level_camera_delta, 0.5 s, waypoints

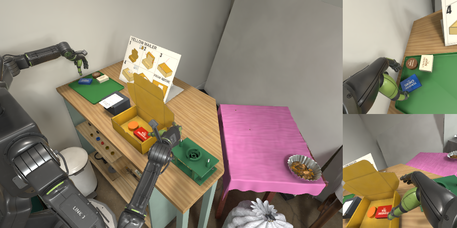R -37 703 689, -43 51 75, 87 0 50, 96, tips 15 -12 123, 21 106 124, 4 106 125, -13 107 122, -28 104 102. L -571 782 1304, 0 100 -1, -9 -1 -100, 68, tips 15 -5 124, 24 -88 126, 7 -88 125, -10 -40 66, -21 -39 59. Base. Camera 883, 0 67 75, 100 0 0

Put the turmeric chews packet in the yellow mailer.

R500500500500500500500 L497580500500500500499t500500500i500500500m500500500r500500500l500500500
